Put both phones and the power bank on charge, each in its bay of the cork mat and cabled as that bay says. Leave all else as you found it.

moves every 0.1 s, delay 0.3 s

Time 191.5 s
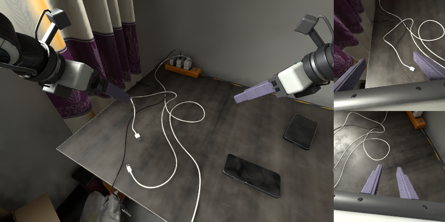C544 R555572341465579550582500557039e614569263 L454570341521579558594500465128e379554277 E505544

hold
B500500500
B500500498
hold
B500500497
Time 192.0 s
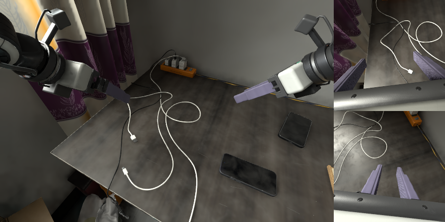C544 R555572341464579550582500557039e614568262 L454570341521579558594500466128e379554277 E505544

B501500497
B501500496
B501500495
B501500495
B501500495
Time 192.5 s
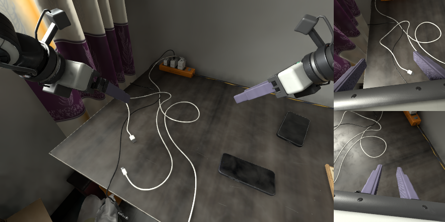C544 R555572341465579550582500557039e614568263 L454570341521579558594500465128e379554277 E505544

B501500494
B501500494
B501500493
B501500493
B502500493
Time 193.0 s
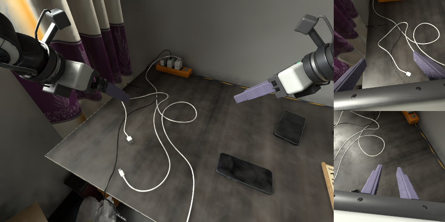C544 R555572341465579550582500557039e614568262 L454570341521579558594500465128e379554277 E505544

B502500492
B502500492
B501500492
B501500492
B502500491
